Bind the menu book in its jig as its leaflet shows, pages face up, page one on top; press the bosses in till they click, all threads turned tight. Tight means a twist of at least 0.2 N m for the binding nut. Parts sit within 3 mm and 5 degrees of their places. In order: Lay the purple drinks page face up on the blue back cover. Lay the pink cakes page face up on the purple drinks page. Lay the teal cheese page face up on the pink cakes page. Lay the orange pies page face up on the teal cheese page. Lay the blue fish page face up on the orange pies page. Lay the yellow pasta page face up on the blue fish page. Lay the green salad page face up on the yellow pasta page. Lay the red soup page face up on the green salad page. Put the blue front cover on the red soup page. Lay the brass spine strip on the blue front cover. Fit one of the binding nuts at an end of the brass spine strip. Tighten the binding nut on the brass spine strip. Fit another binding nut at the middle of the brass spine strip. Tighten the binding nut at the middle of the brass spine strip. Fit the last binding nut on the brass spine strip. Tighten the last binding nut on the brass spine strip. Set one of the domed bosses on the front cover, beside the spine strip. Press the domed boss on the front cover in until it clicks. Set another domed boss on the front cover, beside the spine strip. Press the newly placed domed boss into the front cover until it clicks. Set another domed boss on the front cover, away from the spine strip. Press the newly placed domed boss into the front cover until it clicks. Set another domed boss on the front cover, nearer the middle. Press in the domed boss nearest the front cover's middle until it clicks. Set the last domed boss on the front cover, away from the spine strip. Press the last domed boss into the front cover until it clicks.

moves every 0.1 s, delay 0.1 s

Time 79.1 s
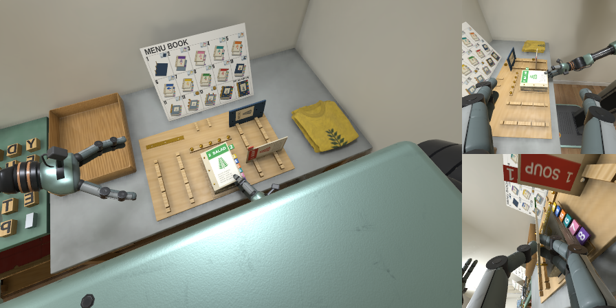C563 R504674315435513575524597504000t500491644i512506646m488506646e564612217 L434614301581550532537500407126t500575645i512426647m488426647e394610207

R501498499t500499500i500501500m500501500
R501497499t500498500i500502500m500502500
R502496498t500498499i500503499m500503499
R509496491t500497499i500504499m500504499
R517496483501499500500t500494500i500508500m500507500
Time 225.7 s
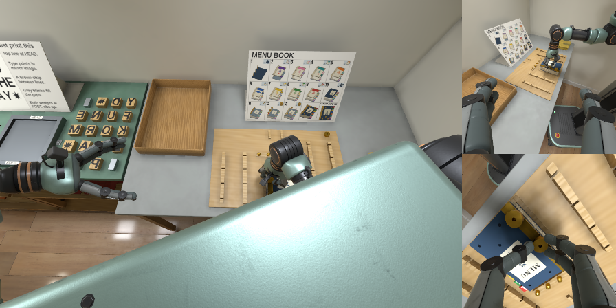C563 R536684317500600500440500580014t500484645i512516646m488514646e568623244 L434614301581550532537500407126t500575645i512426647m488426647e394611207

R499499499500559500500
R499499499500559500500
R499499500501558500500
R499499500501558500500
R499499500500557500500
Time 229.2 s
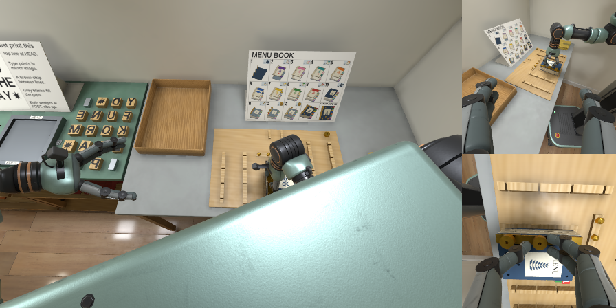C563 R536682317500600500473500596025t500479645i512520646m488521646e568623244 L434614301581550532537500407126t500575645i512426647m488426647e394611207

R502499500500443500500
R502499500501444500500
R501500501501444500500
R501500501500442500500
R501499501500441500500
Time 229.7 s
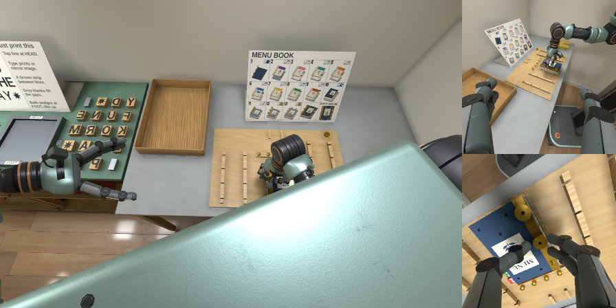C563 R537682318499600500403499525025t500479645i512520646m488521646e569623245 L434614301581550532537500407126t500575645i512426647m488426647e394611207

R501499500500442500500
R500499500501443500500
R500499500501443500500
R499499500500442499500
R499501500500442499500
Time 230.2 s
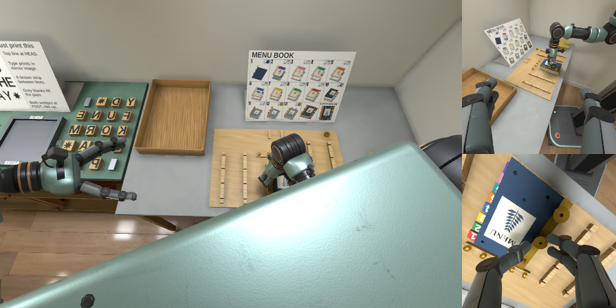C563 R536682318500600500431500428025t500479645i512520646m488521646e569623245 L434614301581550532537500407126t500575645i512426647m488426647e394611207

R499503500500441500500
R500504500501442500500
R500504499501444500500
R500503498500460500500
R501501499500483500500
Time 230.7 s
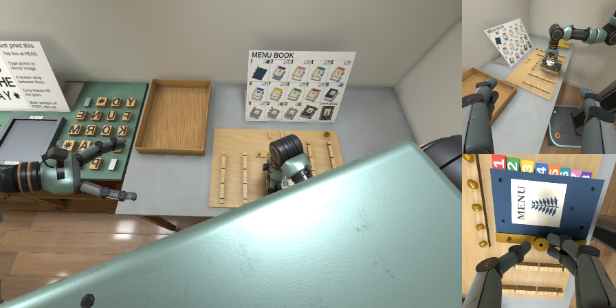C563 R536684318499600500521500402025t500479645i512520646m488521646e568623245 L434614301581550532537500407126t500575645i512426647m488426647e394611207

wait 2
Ri500499500m500499500
Rt500504500i500496500m500496500
hold
Ri500496500m500496500
R501500500500501500500t500504500i500499500m500501500
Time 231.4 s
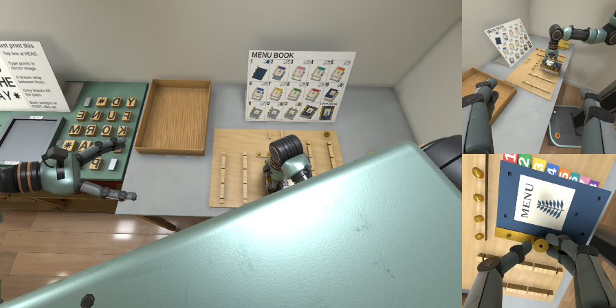C563 R536684318499600500525500403019t500482645i512518646m488518646e568623245 L434614301581550532537500407126t500575645i512426647m488426647e394611207

R501500500500503500500t500499500m500499500
R501500500500512500500t500509496i500492497m500491497
R501499499500523500500t500519491i500483494m500482493
R501499499500539500500t500526486i500478490m500477490
R502499499500551500500i500480491m500480491
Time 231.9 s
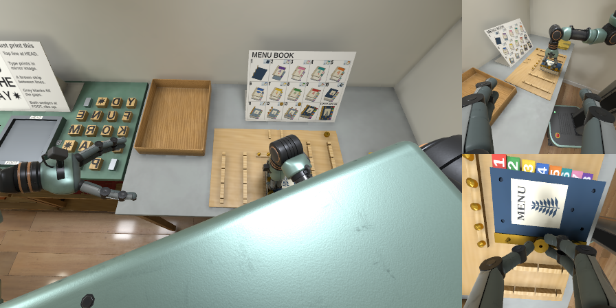C563 R536684318500600500499500400013t500485644i512515646m488516646e568623245 L434614301581550532537500407126t500575645i512426647m488426647e394611207

R502499499500556500500t500525487m500480492
R501499499500557500500
R501499499500558501500i500480491
R501498498501558501500
R501498498500559500500
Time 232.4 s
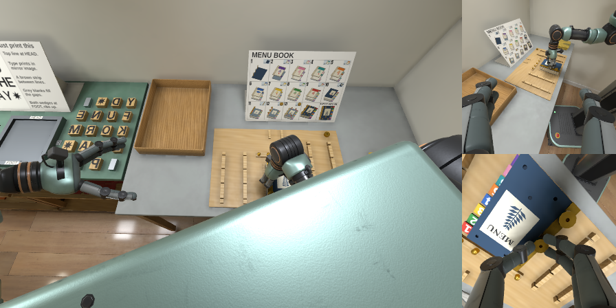C563 R537685318499600500414499450012t500486644i512515645m488515646e569623245 L434614301581550532537500407126t500575645i512426647m488426647e394611207

R500499498500558500500
R500499499500557500500
R500498499500559500500
R500499499500558501500
R500499499500557501500
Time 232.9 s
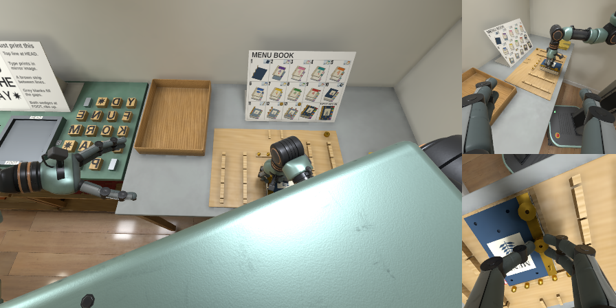C563 R536685317500600500415500552012t500485644i512515645m488515646e569623244 L434614301581550532537500407126t500575645i512426647m488426647e394611207

R500498499500557500500
R499499499499559500500
R499499499500557500500
R500499500500559501500
R500499500500558501500
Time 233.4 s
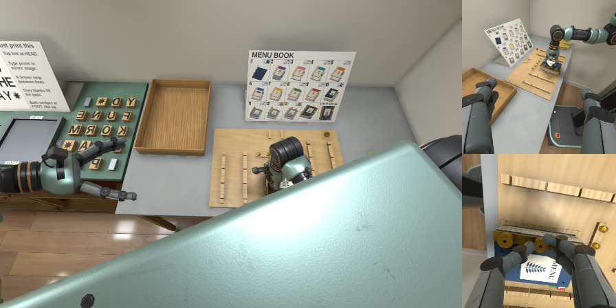C563 R536685317500600501505499600012t500485644i512514645m488515646e568623244 L434614301581550532537500407126t500575645i512426647m488426647e394611207

R500499500500555500500
R500499500500544500500
R501499500500533500500
R501499499500528501500
R501499499500525501500
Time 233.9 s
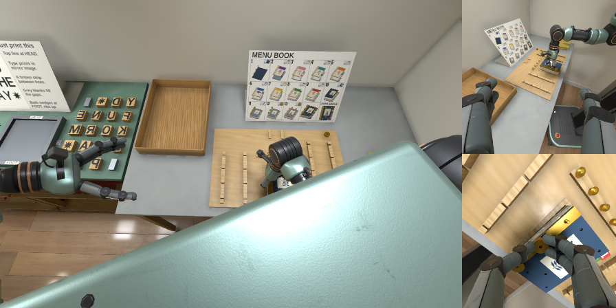C563 R536685317500600501576500565012t500485644i512513645m488516646e567623244 L434614301581550532537500407126t500575645i512426647m488426647e394611207

R501499499500519500500i500482492m500479490
R501499499499513500500
R501499499499510500500
R502499499500509500500
R501499498500509500500
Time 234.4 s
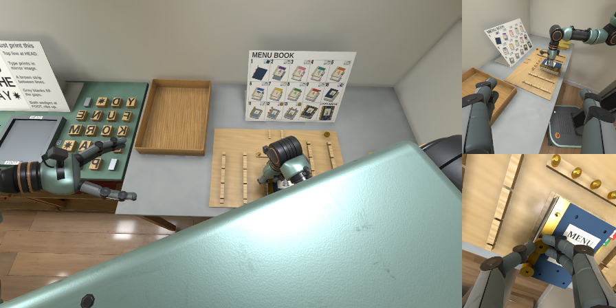C563 R535685317500600500591500541012t500485644i512513645m488516646e567623244 L434614300581550532537500407126t500575645i512426647m488426647e394610207

R501499499500500500500
hold
hold
hold
hold
Rt500522489i500484493m500480491
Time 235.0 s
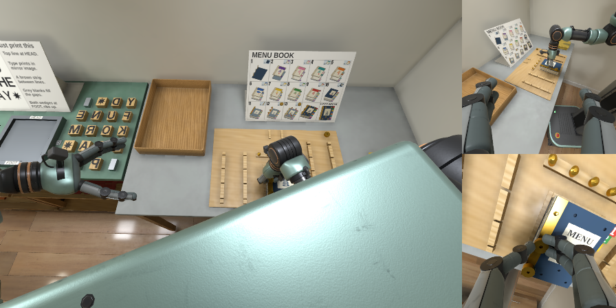C563 R535685317500600500591500541012t500485644i512513645m488516646e567623244 L434614300581550532537500407126t500575645i512426647m488426647e394610207

Rt500510496i500493498m500491497
Rt500499500i500501500m500501500
Rt500498500i500502500m500502500
Rt500498500i500503500m500502500
Rt500497500i500503500m500503500
Rt500490500i500511500m500510500
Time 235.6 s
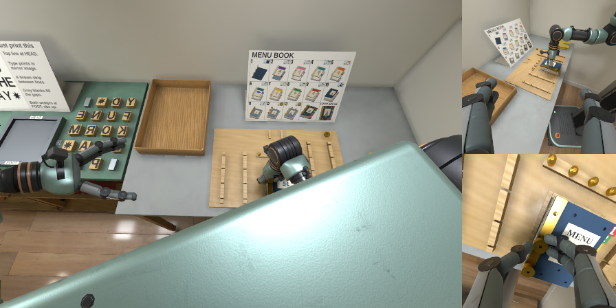C563 R535685317500600500592500540019t500482644i512517646m488519646e567623244 L434614301581550532537500407126t500575645i512426647m488426647e394610207

Rt500488501i500514500
Rt500492501
Ri500505500
Rt500498500
R500498500t500499500
R501497500
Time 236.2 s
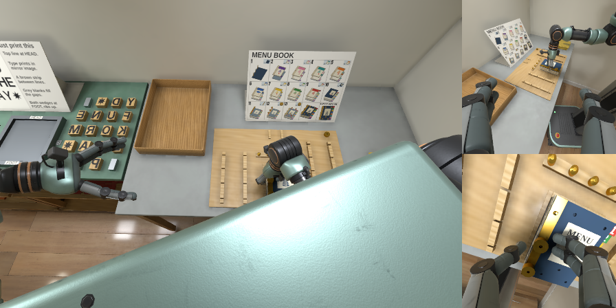C563 R535685317500600500592500540042t500470645i512530646m488529646e567623244 L434614301581550532537500407126t500575645i512426647m488426647e394611207

R505489503500496500500
R512480507500490500500
R525482518500478500500
R540492530500465500500
R549499537500458500500
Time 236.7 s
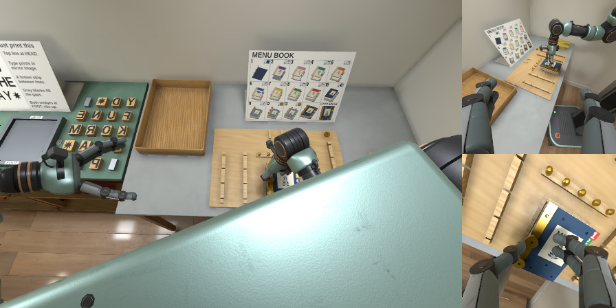C563 R543678324500600500579500561042t500470645i512530646m488529646e584620256 L434614301581550532537500407126t500575645i512426647m488426647e394611207

R551500540500456500500
R552500540500455500500
R552500540500453500500
R549501538500455500500
R547503536500457500500
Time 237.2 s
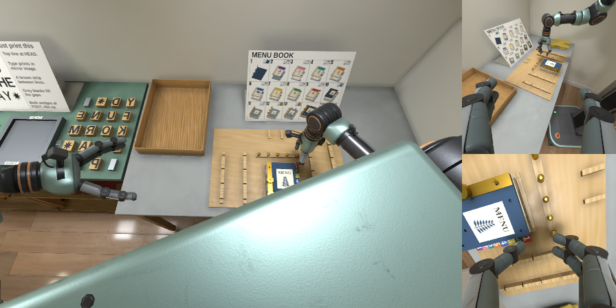C563 R570679344500600500509500600042t500470645i512530646m488529646e605605276 L434614300581550532537500407126t500575645i512426647m488426647e393610207

R545506534501459500500
R542508532501461500500
R540508531501462500500
R538509530500463500500
R537511529501464499500
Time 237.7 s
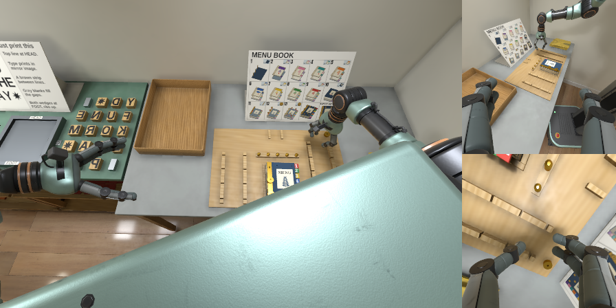C563 R593683363499600500440500580042t500470645i512530646m488529646e603602289 L434614300581550532537500407126t500575645i512426647m488426647e393610207

R534512526501467499500
R527514520501474499500
R517514513500482499500
R508509505500490499500
hold
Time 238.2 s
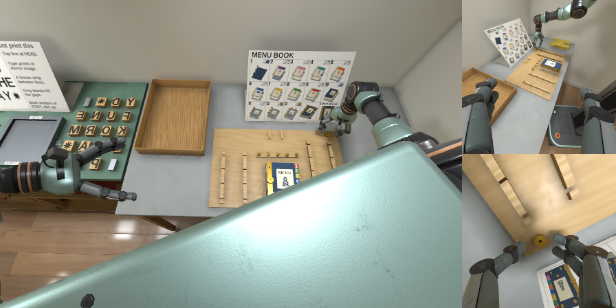C563 R607690374499600499410500544042t500470645i512530646m488529646e595602301 L434614300581550532537500407126t500575645i512426647m488426647e393610206

hold
hold
hold
hold
hold
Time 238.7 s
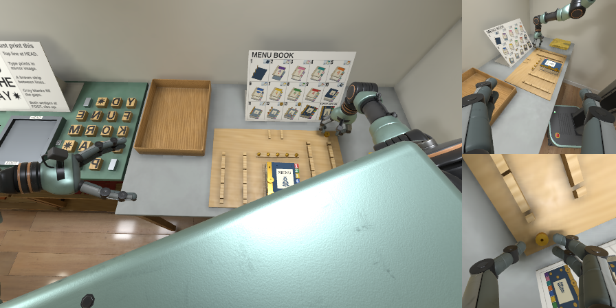C563 R608690374500600500410500543042t500470645i512530646m488529646e595603301 L434614300581550532537500407126t500575645i512426647m488426647e393610207

hold
R499498499
hold
hold
R499507500t500501500m500499500
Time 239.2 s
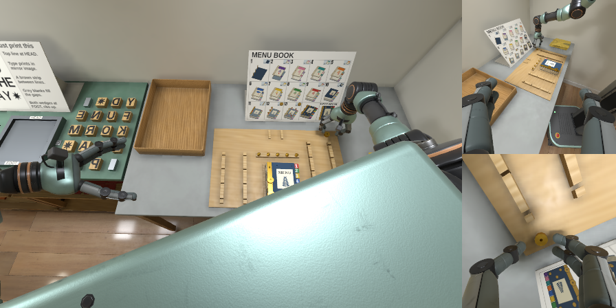C563 R607690374500600500410500543042t500470645i512530646m488529646e595603301 L434614300581550532537500407126t500575645i512426647m488426647e393610207

R498514501t500504500i500496500m500495500
R498514500
R499508499501500500500t500504500m500495500
R500503499t500504500i500496500m500495500
Rt500504500m500495500
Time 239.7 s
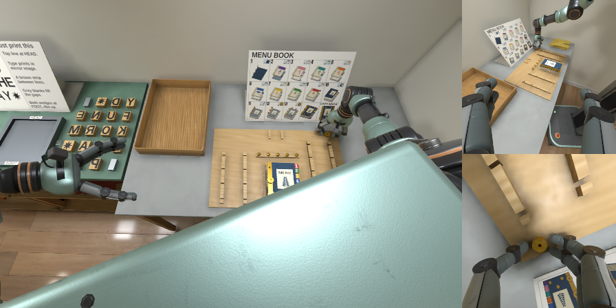C563 R607696374500600500410500543032t500475645i512525646m488523646e591604304 L434614300581550532537500407126t500575645i512426647m488426647e393610206

Rt500504500i500496500m500495500
Rt500504500i500496500m500495500
R500499499t500504500m500495500
Rt500504500i500496500m500495500
Rt500504500m500495500
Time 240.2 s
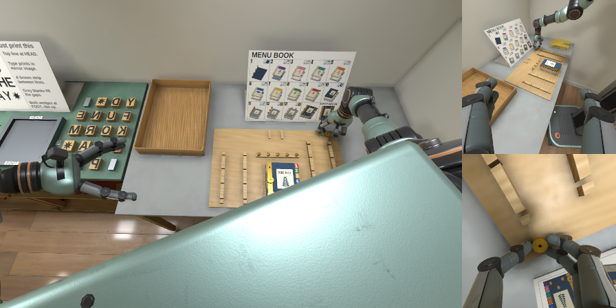C563 R607696374500600500410500543020t500481645i512520646m488516647e591604304 L434614300581550532537500407126t500575645i512426647m488426647e393610206

Rt500499500i500496501m500501500
Ri500496501
Rt500501500i500501500m500499500
Rt500508498i500496498m500493498
Rt500513496i500493497m500490497
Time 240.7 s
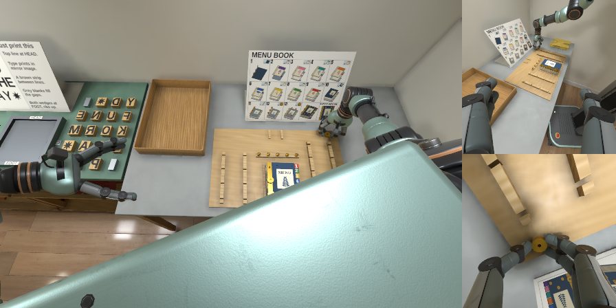C563 R607696374500600500410500543017t500482645i512518646m488515647e591604304 L434614300581550532537500407126t500575645i512426647m488426647e393610206

Rt500509497i500494498m500493498
Rt500509497i500493498m500491497
R499496499500499500500t500512495i500491497m500489496
R495484496500495500500
R488472492500488499500t500514494i500490496m500488495
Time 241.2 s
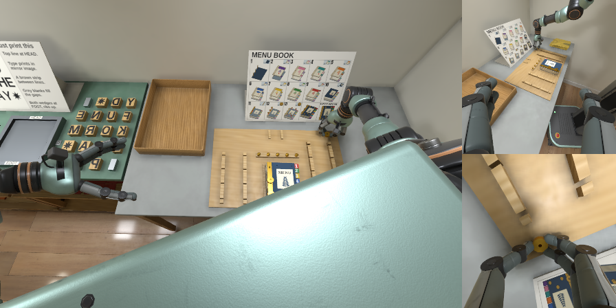C563 R606694374500600500409500541014t500484645i512516646m488514647e593604302 L434614300581550532537500407126t500575645i512426647m488426647e393610206

R475472483500476499500t500514494i500489496m500487495
R463480475499465500500t500516493i500488496m500485494
R454485470499457501500t500518492i500487495m500484493
R447486468500452501500
R443489465500448501500m500485494
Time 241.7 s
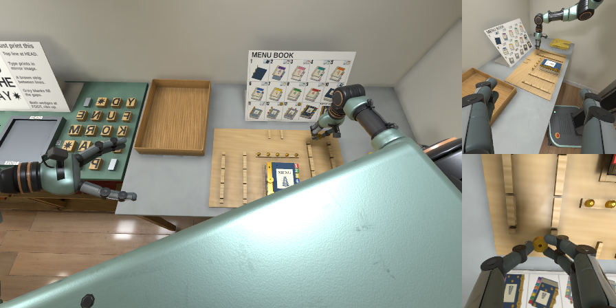C563 R586683362501600500403501476013t500484645i512516646m488513646e601605286 L434614300581550532536500407126t500575645i512426647m488426647e393610207

R441493463499446500500
R441495464499446500500
R442496465499447501500
R442497464499447501500
R443496464500448500500
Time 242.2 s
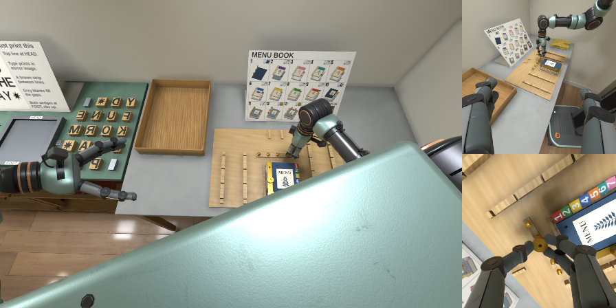C563 R554681343500600500468500405013t500484645i512516646m488513646e589618271 L434614300581550532537500407126t500575645i512426647m488426647e393610207

R448496467500452500500
R460497475500463500500
R474499483499476500500
R490500493499489500500
hold
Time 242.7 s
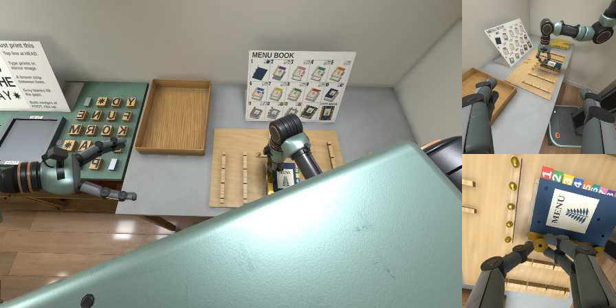C563 R536680332501600500525500403013t500484645i512516646m488513646e569625260 L434614301581550532537500407126t500575645i512426647m488426647e394611207

hold
R501500499
hold
hold
hold
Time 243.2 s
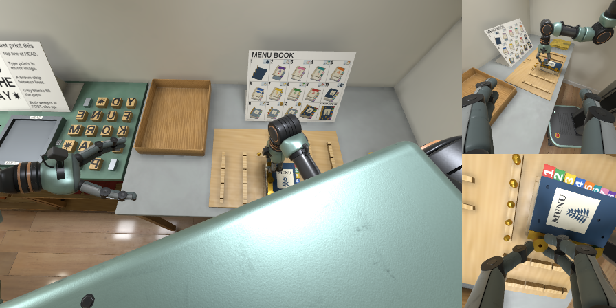C563 R536680332500600500526499403013t500484645i512516646m488513646e568625259 L434614300581550532537500407126t500575645i512426647m488426647e394610207

hold
R502500500
hold
hold
hold
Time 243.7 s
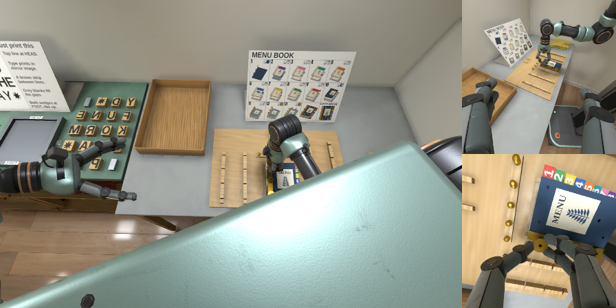C563 R536680332500600499525499403013t500484645i512516646m488513646e569625260 L434614300581550532537500407126t500575645i512426647m488426647e394610207

R500500499
R500502499501499501500
R500504499
R501505499501499500500
R500504499i500488496m500484493
R500504499
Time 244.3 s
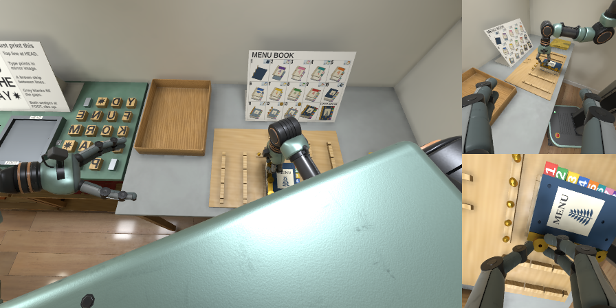C563 R536682332500600501527501404013t500484645i512516646m488513646e568625259 L434614300581550532537500407126t500575645i512426647m488426647e394610207

R501504500
R501504500
hold
hold
hold
hold
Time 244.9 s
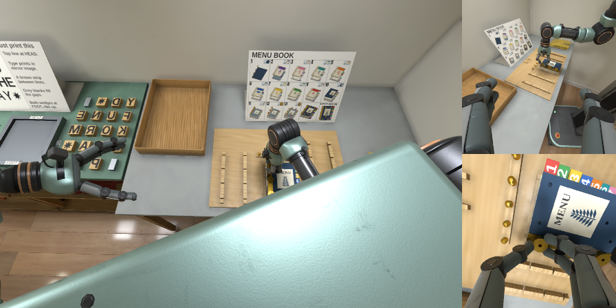C563 R536684332500600501527501404013t500484645i512516646m488513646e568625259 L434614301581550532537500407126t500575645i512426647m488426647e394610207

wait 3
R501499499500502500500
R501499500500514500500
R501500500500528501500
R501500500500542501500
R501500500500551500500
R501500500500556500500
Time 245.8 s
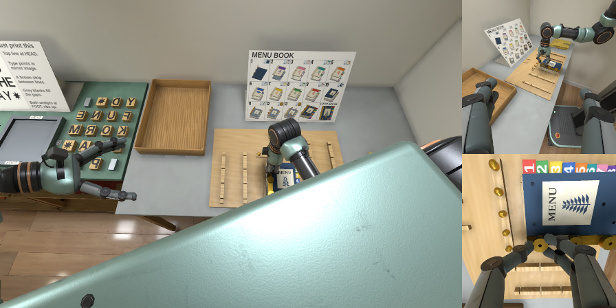C563 R536684332500600500480500402013t500484645i512516646m488513646e569625259 L434614301581550532537500407126t500575645i512426647m488426647e394610207

R501500500500557500500
R501500500500557500500
R501500500501557500500
R501500499501557501500
R501499499500556501500
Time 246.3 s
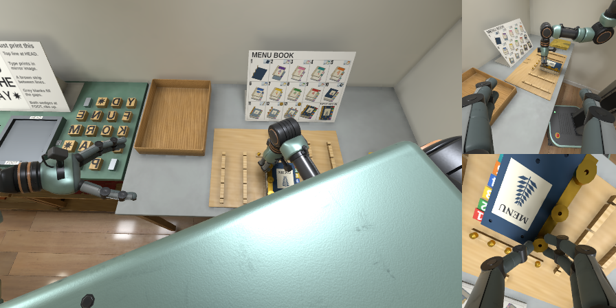C563 R537684332500600501405500469013t500484645i512516646m488513646e569625259 L434614301581550532537500407126t500575645i512426647m488426647e394611207

R501500499500556501500
R501500499500557500500
R501499499500556500500
R501500499500556500500
R501500499500557501500
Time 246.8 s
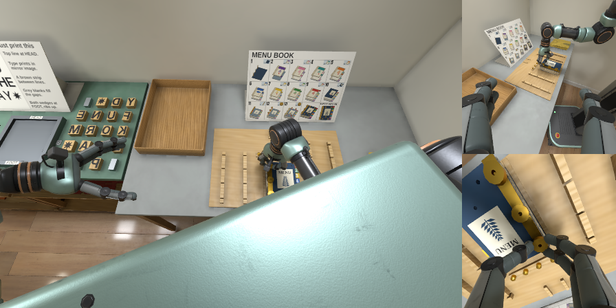C563 R537684332500600500425500566013t500484645i512516646m488513646e569625259 L434614301581550532537500407126t500575645i512426647m488426647e394611207

R501499499500557501500
R500499499500556500500
R500500499500557500500
R500500499500557500500
R500499499500558500500
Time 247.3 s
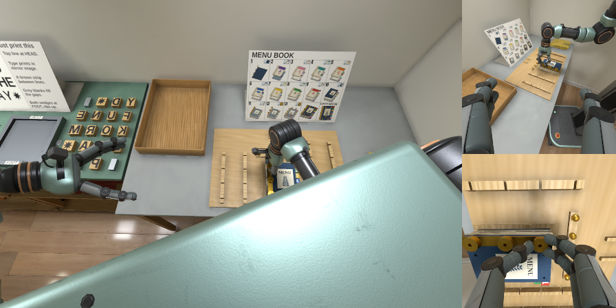C563 R537684331500600500520500598013t500484645i512516646m488513646e569625258 L434614301581550532537500407126t500575645i512426647m488426647e394611207

R500499499500559501500
R500499500500560501500
R500499500500558500500
R500500500500560500500
R500500500500558500500
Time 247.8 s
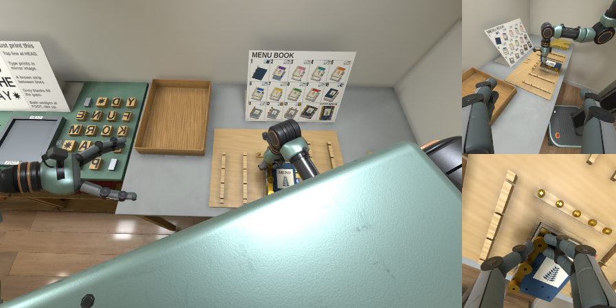C563 R536684331500600500596500528013t500484645i512516646m488513646e568625258 L434614300581550532537500407126t500575645i512426647m488426647e394610207

R500499500500559501500
R500499500500558501500
R501500500500557500500
R501500500500553500500
R501499500500533500500
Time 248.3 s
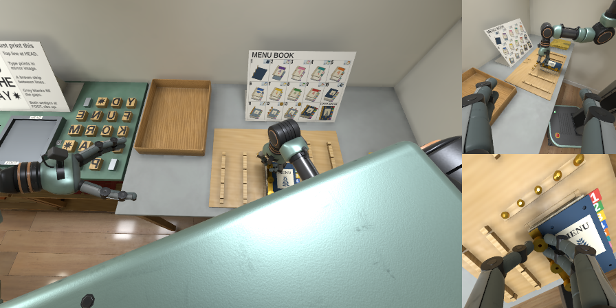C563 R536684331500600500571500430013t500484645i512516646m488513646e568625258 L434614300581550532537500407126t500575645i512426647m488426647e394610207

R501499499500513500500
hold
hold
R501499500500499500500t500514494i500492497m500488495
R501499501500497500500t500505498i500497499m500496498
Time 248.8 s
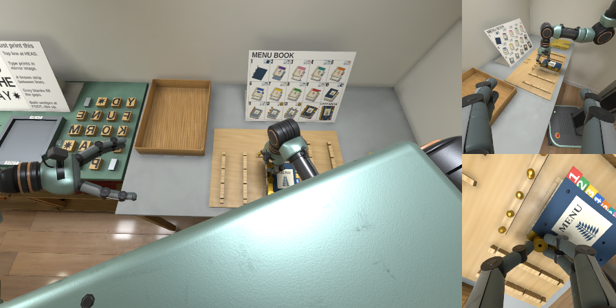C563 R536684332500600500556500417013t500484645i512516646m488513646e568625258 L434614300581550532537500407126t500575645i512426647m488426647e394610207

R501498501501492500500t500499500i500501500m500501500
R501497500501483500500t500498500i500502500m500502500
R501496500500467500500t500497500i500503500m500502500
R500496500499451500500t500497500i500503500m500502500
R500496499500444500500i500501500
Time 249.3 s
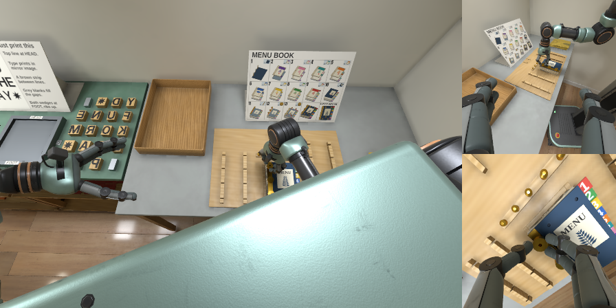C563 R536683332500600500582500443020t500481645i512519646m488517647e568625259 L434614301581550532537500407126t500575645i512426647m488426647e394610207

R500496498500443501500
R501497498500443500500m500500499
R501498498500442500500m500502500
R501499497500442500500t500499500i500501500m500503500
R502500498500443500500
